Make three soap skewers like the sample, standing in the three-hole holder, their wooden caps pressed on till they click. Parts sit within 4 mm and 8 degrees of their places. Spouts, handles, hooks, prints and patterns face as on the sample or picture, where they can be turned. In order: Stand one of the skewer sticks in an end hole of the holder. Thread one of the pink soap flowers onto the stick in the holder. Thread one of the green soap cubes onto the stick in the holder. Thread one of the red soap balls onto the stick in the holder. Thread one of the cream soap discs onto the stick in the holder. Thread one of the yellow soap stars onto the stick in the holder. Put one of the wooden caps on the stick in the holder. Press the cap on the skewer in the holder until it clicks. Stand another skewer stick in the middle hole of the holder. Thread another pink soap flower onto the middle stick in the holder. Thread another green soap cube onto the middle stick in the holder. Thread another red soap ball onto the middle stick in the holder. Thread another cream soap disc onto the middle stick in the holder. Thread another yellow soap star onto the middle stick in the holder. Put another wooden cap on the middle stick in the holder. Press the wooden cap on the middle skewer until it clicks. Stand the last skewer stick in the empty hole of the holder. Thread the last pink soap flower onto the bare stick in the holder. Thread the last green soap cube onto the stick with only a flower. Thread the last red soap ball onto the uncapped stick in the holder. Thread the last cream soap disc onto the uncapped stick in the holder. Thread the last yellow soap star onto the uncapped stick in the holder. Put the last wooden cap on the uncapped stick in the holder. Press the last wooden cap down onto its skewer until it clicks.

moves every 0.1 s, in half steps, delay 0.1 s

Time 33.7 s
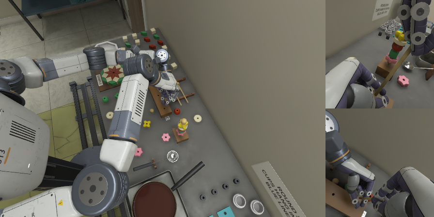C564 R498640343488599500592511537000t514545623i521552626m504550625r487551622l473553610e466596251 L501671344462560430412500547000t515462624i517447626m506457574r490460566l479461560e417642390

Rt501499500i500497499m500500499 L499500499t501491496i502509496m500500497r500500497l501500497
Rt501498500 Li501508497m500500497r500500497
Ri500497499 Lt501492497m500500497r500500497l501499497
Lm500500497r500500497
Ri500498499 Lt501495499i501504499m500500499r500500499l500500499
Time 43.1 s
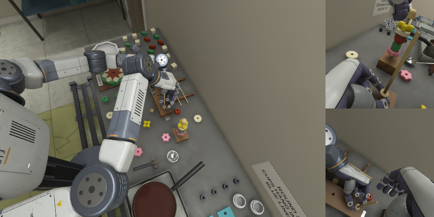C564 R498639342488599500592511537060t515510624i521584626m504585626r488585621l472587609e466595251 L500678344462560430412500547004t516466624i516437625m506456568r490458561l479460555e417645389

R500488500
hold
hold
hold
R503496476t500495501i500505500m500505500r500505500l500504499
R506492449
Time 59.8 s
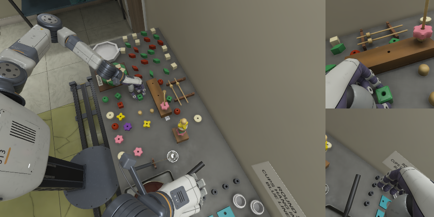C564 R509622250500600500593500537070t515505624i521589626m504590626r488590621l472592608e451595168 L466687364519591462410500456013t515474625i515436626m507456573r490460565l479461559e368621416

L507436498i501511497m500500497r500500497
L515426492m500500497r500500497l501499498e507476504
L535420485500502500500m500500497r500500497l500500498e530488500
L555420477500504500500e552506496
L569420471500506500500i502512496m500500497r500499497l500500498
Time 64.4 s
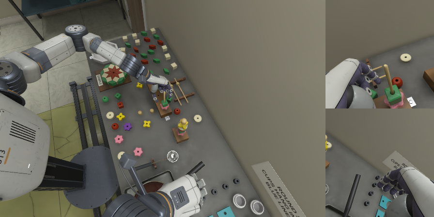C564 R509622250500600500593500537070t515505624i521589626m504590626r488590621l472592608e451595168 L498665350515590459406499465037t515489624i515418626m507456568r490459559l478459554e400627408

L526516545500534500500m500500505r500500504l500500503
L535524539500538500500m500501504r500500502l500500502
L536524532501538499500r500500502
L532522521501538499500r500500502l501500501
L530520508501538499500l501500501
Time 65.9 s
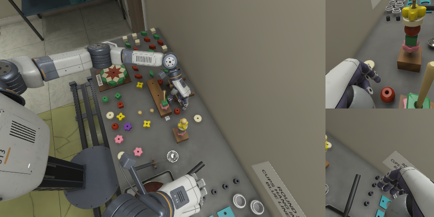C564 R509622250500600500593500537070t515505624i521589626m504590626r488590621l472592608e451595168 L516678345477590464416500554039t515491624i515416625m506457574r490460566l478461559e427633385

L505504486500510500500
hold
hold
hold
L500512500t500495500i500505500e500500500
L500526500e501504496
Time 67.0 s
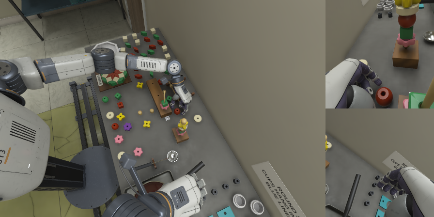C564 R509622250500600500593500537070t515505624i521589626m504590626r488590621l472592608e451595168 L517685342474591467421500561030t515485624i515423625m506457574r490460566l478461559e432635379

Lt500496500i500505500
Lt500496500i500505500
Lt500496500i500506500
Lt500496500i500506500
L500496500t500499500i500502500
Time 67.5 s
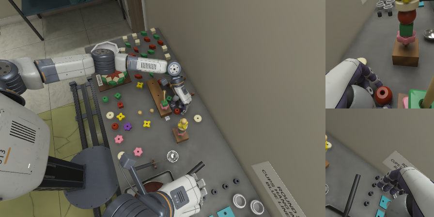C564 R509622250500600500593500537070t515505624i521589626m504590626r488590621l472592608e451595168 L517687341474591467421500561020t515479624i515431626m506457574r490460566l478461559e432635379

L501480501t500495499i500505498m500500499r500500499l501500499
L499456504t501494499i501506498m500500497r500500497l501500497
L498430517500494500500t501492499i501507499
L494412530500490500500m500500497r500500497l501500497
L494400540500486500500t500493499m500500497r500500497
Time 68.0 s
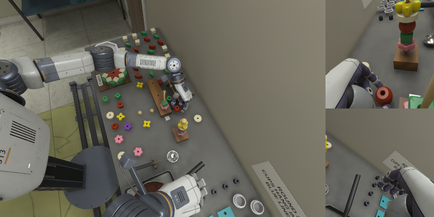C564 R509622250500600500593500537070t515505624i521589626m504590626r488590621l472592608e451595168 L517681342474591467421500561019t515479624i515432625m506457572r490460564l479461557e431632381

L488398540500484500500m500500497l500499498
L480398531500482500500e466454553
L470396519500482500500m500499498r500499498l500499499
L459400501499482501500
L454408488499484501500
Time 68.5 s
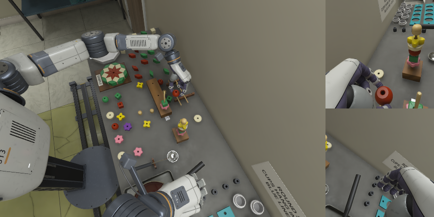C564 R509622251500600500593500537070t515505624i521589626m504590626r488590621l472592608e451595168 L513654351480591464412500548018t515478625i515432626m506456568r490460560l479460554e423622394

L460432485500488500500
L471454487500492500500
L485478492
L496492496499498501500
hold
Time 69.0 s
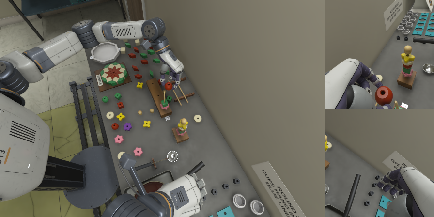C564 R509622250500600500593500537070t515505624i521589626m504590626r488590621l472592608e451595168 L505638348484591462408500539019t515478625i515432626m506456567r490459560l479460554e416617401

hold
hold
L487502491
L475506483501500499500
L477510484
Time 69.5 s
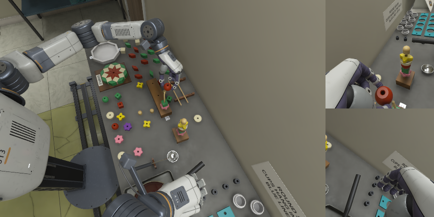C564 R509622250500600500593500537070t515505624i521589626m504590626r488590621l472592608e451595168 L503639347483591461408500539019t515478625i515432626m506456567r490459560l479460554e415617401

L484512491
L494518495
L498522496
L501524493
L500530492
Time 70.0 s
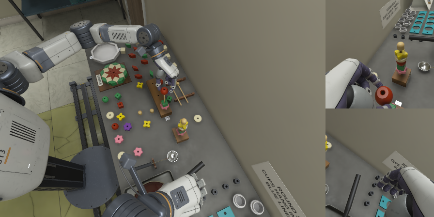C564 R509622250500600500593500537070t515505624i521589626m504590626r488590621l472592608e451595168 L500643345484591462408500539019t515478625i515432626m506456567r490459560l479460554e412619403

L500546492e497510500
L501562496
L504566498
L503566500
L503548500
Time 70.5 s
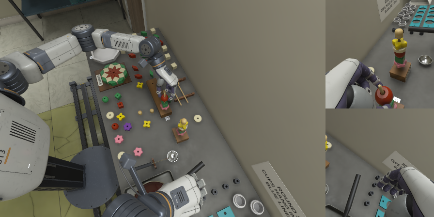C564 R509622250500600500593500537070t515505624i521589626m504590626r488590621l472592608e451595168 L501656343484591462408500539019t515478625i515432626m506456567r490459560l479460554e411623403

R500500500 L501530501
L500512500
L500504500
hold
hold
hold
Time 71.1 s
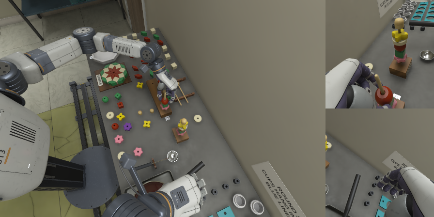C564 R509622250500600500593500537070t515505624i521589626m504590626r488590621l472592608e451595168 L501662343484591462408500539019t515478625i515432626m506456567r490459560l479460554e411626402

L500500500t500497499i500504499
L500502500t501500500i500501500
Lt500502500i500498500
L501500501t500504500i500495500
L506492514t500510500i501487500m500500502r500500502l500500501
L514482529t500515500i500482499m500501504r500501503l500500502
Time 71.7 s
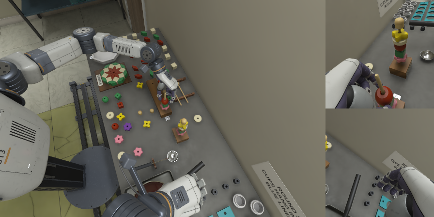C564 R509622251500600500593500537070t515505624i521589626m504590626r488590621l472592608e451595168 L501662343484591462408500539022t515480625i515430626m506456567r490459560l479460554e411626402

L532482537500496500500t500510500i500487499m500501505
L548490533497490500500m500500505r500501503l500500502
L573506520494480500500i500499500
L591522507492474500500r500500502l500500502
L596536489492470500500m500500501e557508449
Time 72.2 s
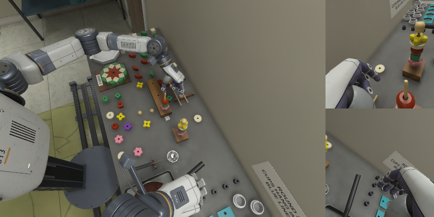C564 R509622251500600500593500537070t515505624i521589626m504590626r488590621l472592608e451595168 L509659350485590460406500535043t515493625i515413625m506456573r490461563l478460556e416626399

L592546476492466500500r500499501
L582552460492466500500r500499501l501501502
L571558448492466500500
L562560440493468502500l500501501
L555558439493470502500
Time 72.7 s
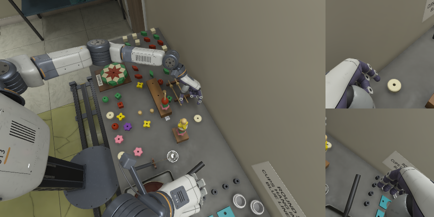C564 R509622251500600500593500537070t515505624i521589626m504590626r488590621l472592608e451595168 L533670343498586449400501506043t515493625i515413625m506456574r491460565l479461559e429629385

L541546448494476500500
L527534465496484499500
L513518482499490499500
hold
hold
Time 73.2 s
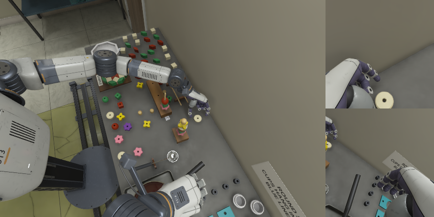C564 R509622250500600500593500537070t515505624i521589626m504590626r488590621l472592608e451595168 L543681332506584446401500488043t515493625i515413625m506456574r491460566l478461559e435634374

L500500500
hold
L500508500t500496500i500505500
L500520500
L500528500i500505500
L500530500t500497500i500505500
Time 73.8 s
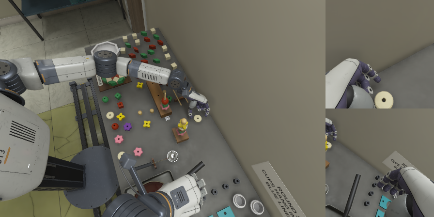C564 R509622250500600500593500537070t515505624i521589626m504590626r488590621l472592608e451595168 L543682332507584446401500488039t515491625i515417625m506456574r491460566l478461559e435634374

L500528500t500497500i500505500
L500524500t500497500i500505500
L501514499t500496500i500505500
Lt500496500i500505500
Lt500496500i500505500
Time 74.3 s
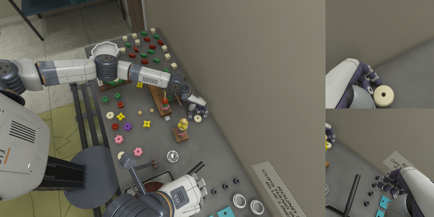C564 R509622250500600500593500537070t515505624i521589626m504590626r488590621l472592608e451595168 L543688332507584446401500488031t515487625i515424625m506456574r491460566l478461559e435637371

Lt500495500i500505500
Lt499495500i499505500
Lt499495500i500505500
L499492501t499499500i500501500
L497470503t500495499i501505499m500500499r500500499l501500499e500480518
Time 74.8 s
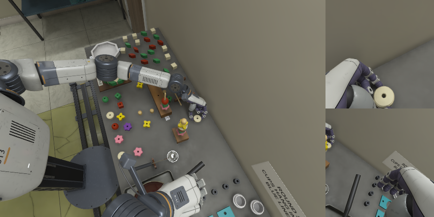C564 R509622250500600500593500537070t515505624i521589626m504590626r488590621l472592608e451595168 L543688332507584446401500488024t516482625i515430626m506456574r491460566l478461559e435637371

L491442513m500500497r500500497l501500497
L476422530t500494499i500506499
L463416547m500500497r499500497
L455412556m500500497r499499498l500499498
L448412555
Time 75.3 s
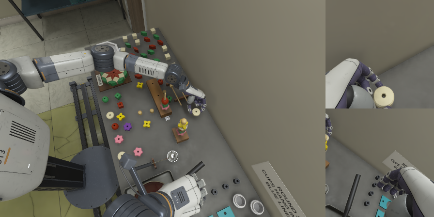C564 R509622250500600500593500537070t515505624i521589626m504590626r488590621l472592608e451595168 L539675337507584446401500487023t515482624i515431626m506456571r490460563l479461557e431631382

L441414547e448460569
L432418536500502500500i501506499m500500499r500500499l500500499e444460565
L426420528t501493499i501507498m500500498
L419424518r500499498l500500499
L414430509
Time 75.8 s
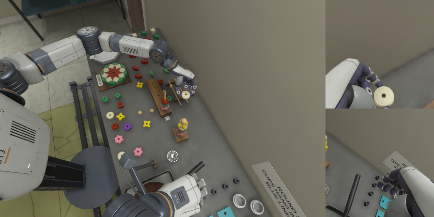C564 R509622250500600500593500537070t515505624i521589626m504590626r488590621l472592608e451595168 L523653348507584446401501487023t515482624i515431625m507456568r490459561l478460555e417621399

L422442503i501506499
L441456500
L463474499
Lt500495499
Li500505499
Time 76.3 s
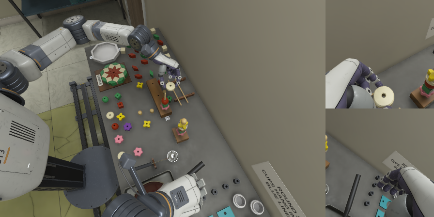C564 R509622251500600500593500537070t515505624i521589626m504590626r488590621l472592608e451595168 L506640350507584446401501488023t516481624i515430625m507456567r490458559l478460554e405616408

Lr500500501
Lm500500501
L499500499
L489500485
L480502474497500500500
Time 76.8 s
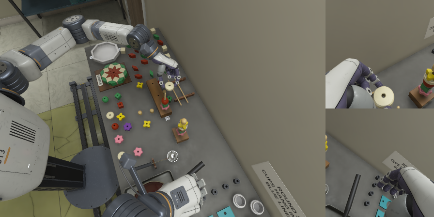C564 R509622250500600500593500537070t515505624i521589626m504590626r488590621l472592608e451595168 L506640349507584446401500488023t516482624i515431625m507456568r490458560l478460554e404616408

L477508469
L482510473
L488512484499500499500
L494516495
L496522499e494498503
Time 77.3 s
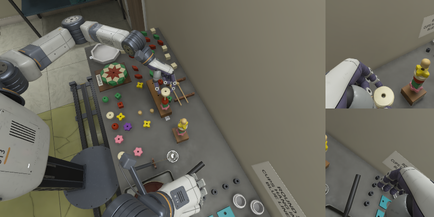C564 R509622250500600500593500537070t515505624i521589626m504590626r488590621l472592608e451595168 L501642343507583445401501488023t516482624i515431625m507456568r490458560l478460554e403617409

L496528502e490502505
L492536503
L488544505
L488544505
L488540505
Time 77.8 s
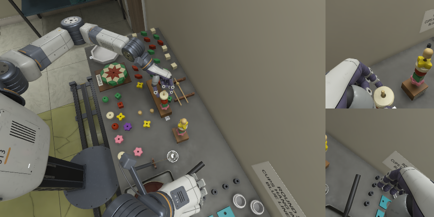C564 R509622250500600500593500537070t515505624i521589626m504590626r488590621l472592608e451595168 L500649344507583445401501488023t516482624i515431625m507456568r490458560l478460554e400619410

L493524502
hold
L508502497
L512504495
L512504495
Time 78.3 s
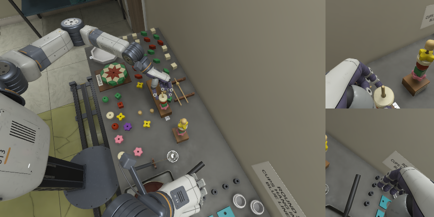C564 R509622250500600500593500537070t515505624i521589626m504590626r488590621l472592608e451595168 L499655344507583445401501488023t516481624i515430625m507456568r490458560l478460554e399621410

L508504497
L506502497
hold
hold
hold
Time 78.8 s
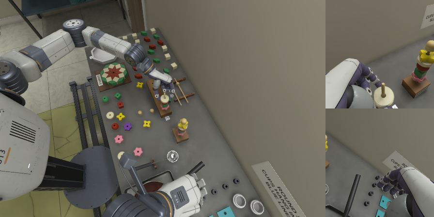C564 R509622251500600500593500537070t515505624i521589626m504590626r488590621l472592608e451595168 L501656343507583445401501488023t516481624i515430625m507456568r490458560l478460554e401622409

L499502501t500498500i500503500
Lt501500500i500501500
L500502500t500502500i500498500
L500498500t500504500i500496500
L500478500t499508500i500489500m500500502r500501501l500500501
L500454500t499505500i500491500m500500504r500500502l500500502
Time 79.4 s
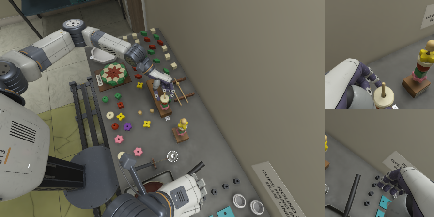C564 R509622251500600500593500537070t515505624i521589626m504590626r488590621l472592608e451595168 L501656343507583445401501488026t516484624i515428625m507456568r490458560l478460554e401622409

L500430500t499501500m500500505r500500503
L493422493501502501500t500499500r500500503l500500502
L467436471507504501500m500500502e502468504
L438468447513508501500r500500502l500500502
L423504436516510501500m500500501
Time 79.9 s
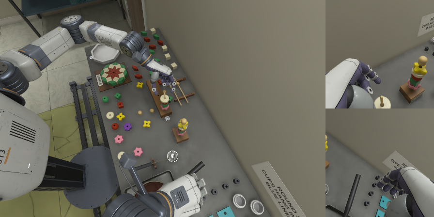C564 R509622251500600500593500537070t515505624i521589626m504590626r488590621l472592608e451595168 L498641341506584446401501489034t515488624i515419625m507456573r490459564l478460557e402616409

L423530436518512500500r500501501l501500501
L439562448520514502500r500501501
L458586460520514502500l501501501
L473602473517512502500
L482608481516512501500e509530490
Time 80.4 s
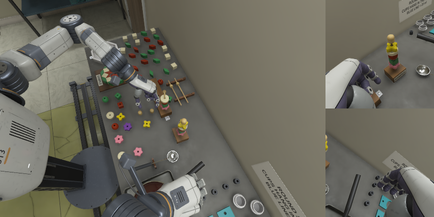C564 R509622250500600500593500537070t515505624i521589626m504590626r488590621l472592608e451595168 L482651328501592460400501499034t515488624i515419625m507456574r490460566l479460559e401618409

L485608487516512501500
L488600489516510501500
L490582491513508501500
L494558492508506500500
L497530497
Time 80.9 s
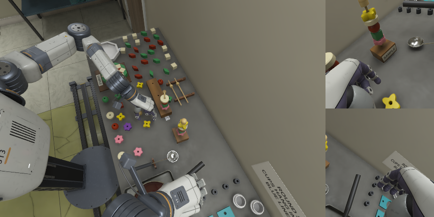C564 R509622251500600500593500537070t515505624i521589626m504590626r488590621l472592608e451595168 L478676325497596472400500508034t515488624i515419625m507456574r490460566l479461559e403626407

L499510499
hold
hold
L500512500t500495500i500505500
L500524500501498499500
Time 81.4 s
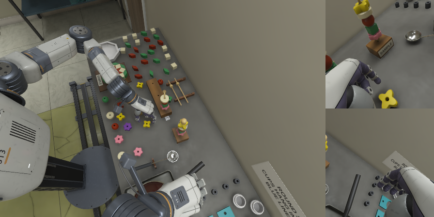C564 R509622251500600500593500537070t515505624i521589626m504590626r488590621l472592608e451595168 L477680324498596474400500510034t515487624i515419625m507456574r490460566l479461559e403628406

L500532500t500495500i500505500
L500530500t500496500i501506500
L500524500t500496500
L501518501t500496500i500506500
L500510500t500496500i500505500
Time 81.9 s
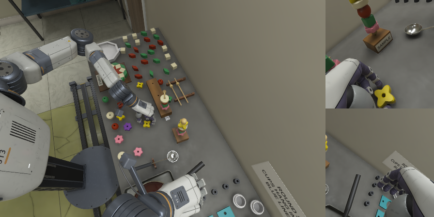C564 R509622251500600500593500537070t515505624i521589626m504590626r488590621l472592608e451595168 L477687324498597474400501509023t515480624i515428626m507456574r490460566l479461559e403631405

L500506500t500496500i500505500
Lt500496500i500506500
L500500500t500496500i500505500
Lt500496500i500506500
L500496500t500498500i500504499
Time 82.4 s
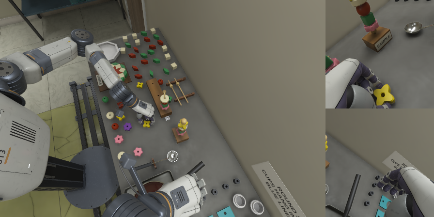C564 R509622250500600500593500537070t515505624i521589626m504590626r488590621l472592608e451595168 L477688324498597474400501509015t515476625i515435626m507456574r490460566l479461559e403632405

L500478500t500493498i501508497m500500498r500500498l500500499
L501456501t501489497i502510496m500500497r500500497l501500497
L505428507500504500500m500500497e505458510
L511408512500508500500i501508498m500500497r500500497l501499497
L514396518501512501500t500495499i500505499m500500497r500500497
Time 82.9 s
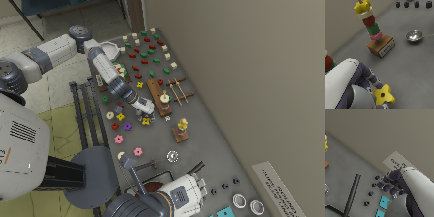C564 R509622251500600500593500537070t515505624i521589626m504590626r488590621l472592608e451595168 L478678325498597474401501510013t515475624i516437625m507456571r490460563l479461557e403628406

L515394519499514501500m500500497l500500498
L517394520499514501500m500500497r500499498l500499498
L517394520500514500500
L524396521500514500500
L535402527500514500500e518456495
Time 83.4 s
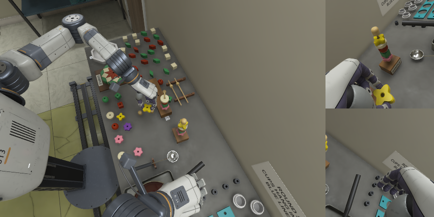C564 R509622251500600500593500537070t515505624i521589626m504590626r488590621l472592608e451595168 L482651330495597475402500522014t515475624i515436625m507456567r490459560l479459553e404616408

L556420534500516500500e526468489
L574442540500518500500e541478478
L589478542500516500500
L591504539500514500500t500493499i501507499
L575516530500510500500t500492498i501508498m500500499r499499499
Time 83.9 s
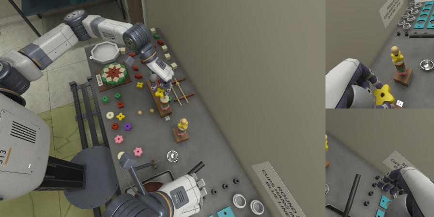C564 R509622250500600500593500537070t515505624i521589626m504590626r488590621l472592608e451595168 L499637339491597476406500535014t515475624i515436625m507456567r490459560l479459553e412609405

L549516520500506500500t501491499i502509498m500499498r500499498l500500499
L523510510t501490498i502510497m500499498l500499498
Lt501489498i501511497m500499498r500499498
L501500501501500499500t501493498i501508498
Lt501495499i501505499
